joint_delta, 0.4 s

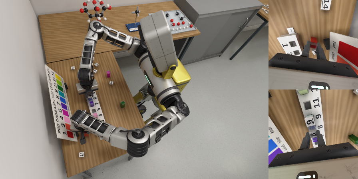R joints 111 30 -109 102 -74 78 156, 431 -103 84, 0 0 -100, -100 -1 0, 23. L joints 110 19 -121 80 -66 71 -61, 507 101 53, 0 0 -100, 93 -38 0, 21. Torso joints 304. Base. Camera 461 401 950, -30 -45 -84, -92 38 13

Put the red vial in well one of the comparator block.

R504501503500503504500517 L573527489582531505614496 B500500500
